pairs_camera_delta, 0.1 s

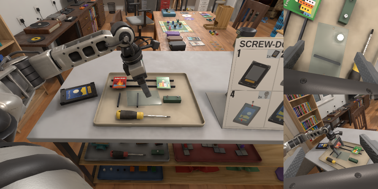R 278 -96 92, -66 -40 64, 75 -41 52, 110. L 15 -39 549, 34 65 68, 14 68 -72, 100. Base. Head 34 43. Camera 433, 0 -73 -68

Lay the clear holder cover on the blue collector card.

L: position x=-1 y=+4 z=+4 grip=-1 | base forward=+0 left=+0 turn_left=+0.0 | head pan=+0.1 tilt=+0.0
